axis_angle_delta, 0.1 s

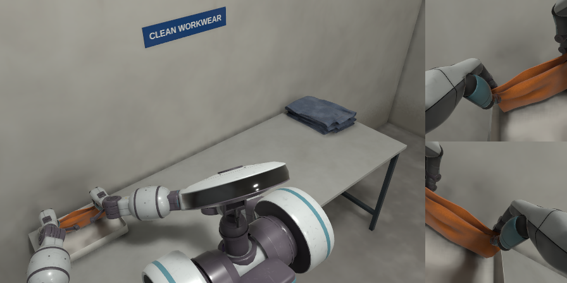R 943 152 926, 49 1 -87, 87 1 49, 1, tips 23 44 154, 30 65 156, 5 66 154. L 943 371 928, 49 0 -87, -87 -2 -49, 3, tips 20 -45 153, 26 -69 155, 4 -67 156. Base. Camera -426 368 2176, 68 -45 -58, -58 -81 -4

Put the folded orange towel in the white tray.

right position: -1.3 -0.1 -0.9; rotation: 0.01 1.00 0.00 1.1; gripper: 0.0; thumb: 0.1 3.1 -1.2; index: -0.1 -2.3 -1.0; middle: 0.1 -0.9 -0.5
left position: -1.3 -0.1 -0.9; rotation: 0.00 1.00 0.00 1.1; gripper: 0.0; thumb: 0.5 -3.0 -1.2; index: 0.3 2.1 -0.9; middle: 0.2 1.2 -0.6
base: 0.0 0.0 0.0
